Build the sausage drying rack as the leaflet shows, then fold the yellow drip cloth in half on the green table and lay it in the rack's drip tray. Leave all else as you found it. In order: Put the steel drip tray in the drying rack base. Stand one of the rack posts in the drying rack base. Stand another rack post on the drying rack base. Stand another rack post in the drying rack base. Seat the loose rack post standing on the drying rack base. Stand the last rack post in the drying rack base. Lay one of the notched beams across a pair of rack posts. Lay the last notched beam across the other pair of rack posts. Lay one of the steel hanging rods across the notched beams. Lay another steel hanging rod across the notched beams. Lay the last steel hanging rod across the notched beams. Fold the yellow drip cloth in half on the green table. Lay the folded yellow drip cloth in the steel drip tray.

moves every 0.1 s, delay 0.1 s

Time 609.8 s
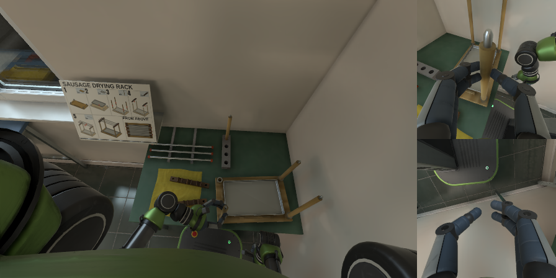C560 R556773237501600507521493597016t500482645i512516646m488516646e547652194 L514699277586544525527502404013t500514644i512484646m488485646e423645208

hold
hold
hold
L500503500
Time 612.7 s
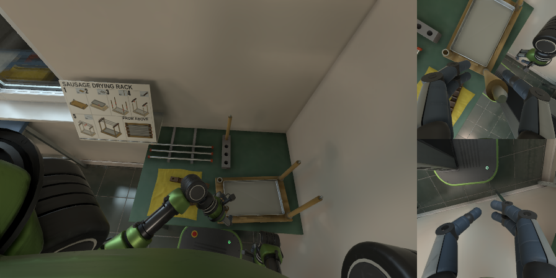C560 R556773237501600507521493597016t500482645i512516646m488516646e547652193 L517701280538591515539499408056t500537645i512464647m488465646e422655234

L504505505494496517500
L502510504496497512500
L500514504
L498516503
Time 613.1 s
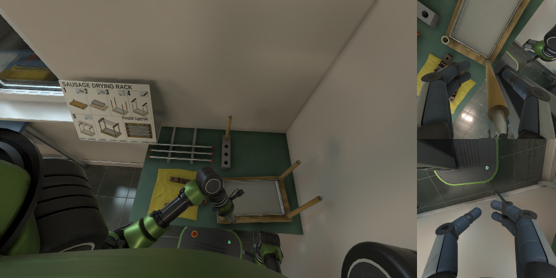C560 R556773236501600507521493597016t500482645i512516646m488516646e547652193 L518702281518598509543500410056t500537645i512464647m488465646e431658242

L498517502
L499516501
L500518500t500500501
L500521500
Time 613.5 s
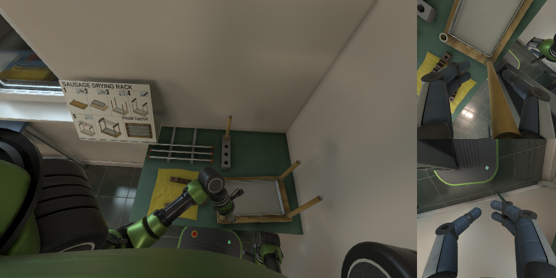C560 R556773237501600507521493597016t500482645i512516646m488516646e547652193 L518707282516598508543500410056t500537645i512464647m488465646e432658243

L499523499
L497522499
L497517499t500499500
hold
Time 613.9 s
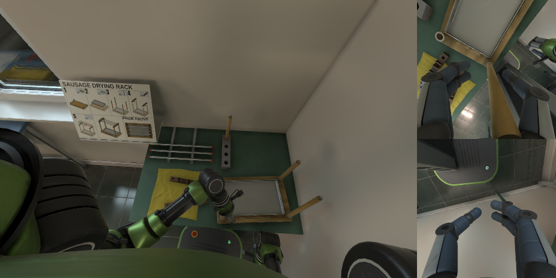C560 R556773237501600507521493597016t500482645i512516646m488516646e547652194 L518711282516599507543500410056t500538646i512464647m488465646e432658243

hold
hold
L500500499
L501493498
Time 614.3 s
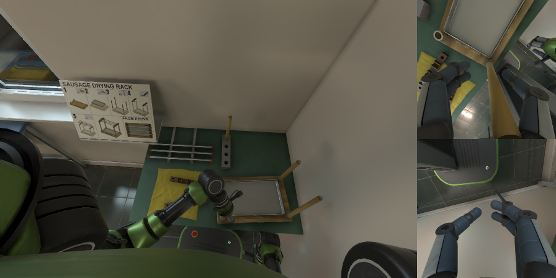C560 R556773237501600507521493597016t500482645i512516646m488516646e547652194 L518713282516599507543500410056t500537646i512464647m488465646e432658243

L502486497
L504481497i500504500m500504500
L506478496500501499500i500505500m500505500
L511479495501501497500i500505500
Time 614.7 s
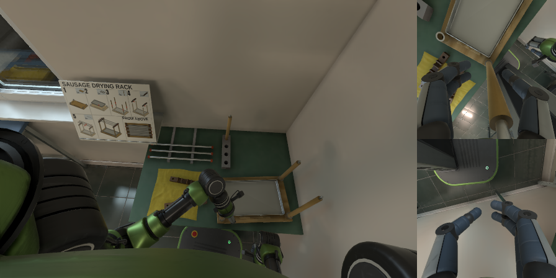C560 R556773236501600507521493597016t500482645i512516646m488516646e547652193 L518708281515598508543500410054t500537646i512466647m488466646e432658243

L524483496502501493500i500505500m500505500
L538488498503502489500t500495499i500502500m500502500
L552492500504503484500t500486497i500508498m500508498
L560494501505503482500t500495500i500502500m500501500
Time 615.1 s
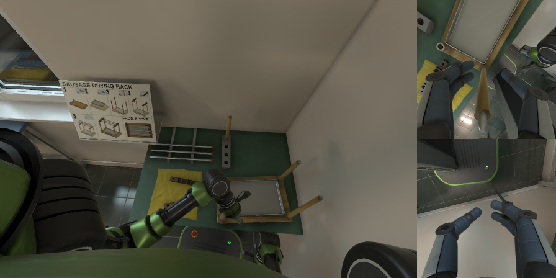C560 R556773236501600507521493597016t500482645i512516646m488516646e547652193 L527703280523597510542499409047t500535645i512470647m488471646e433659245

L565494501505503480500t500499500m500501500
L566494501506503479500t500492499i500507499m500506499
L566494501506503479500t500500501i500499501m500499501
L566494501506503479500
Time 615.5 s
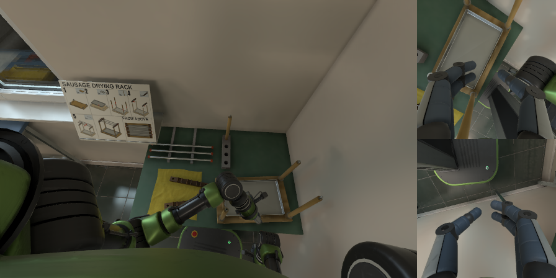C560 R556773236501600507521493597016t500482645i512516646m488516646e547652193 L548701280544589514538496408034t500526644i512476646m488475645e439660250

L566494501506504479500t500504501i500496501
L566495502506504479500
L567495501506504478500
L566495502505503479500
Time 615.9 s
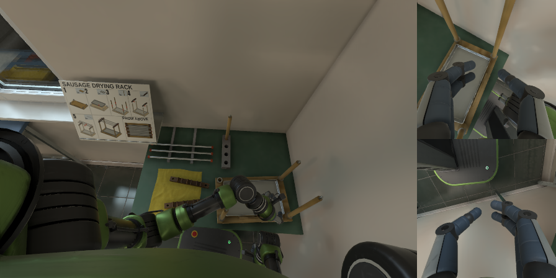C560 R556773236501600507521493597016t500482645i512516646m488516646e547652193 L570699280563576517533493406040t500529646i512473647m488472647e448660254

L562496502505503481500
L556497504504502484500
L545500504503502489500
L532501505
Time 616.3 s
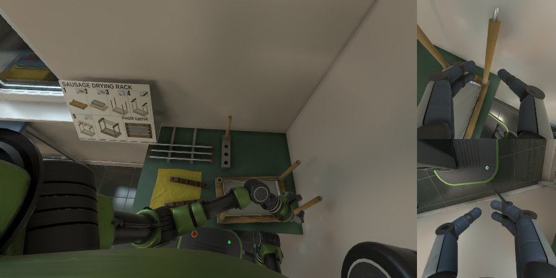C560 R556773236501600507521493597016t500482645i512516646m488516646e547652193 L591698281578560518528492404040t500529645i512472647m488472647e460659258

L519501504
L510501502
L504500501
hold
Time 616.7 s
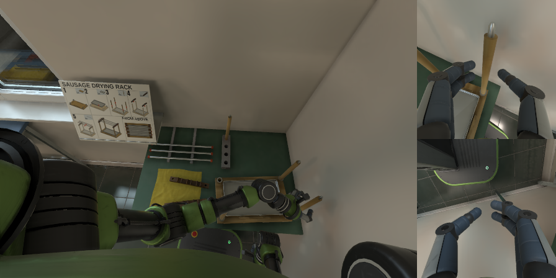C560 R556773236501600507521493597016t500482645i512516646m488516646e547652193 L598698282580558518527492404040t500529645i512472647m488472647e467658261

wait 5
L498499499
hold
hold
L498499499
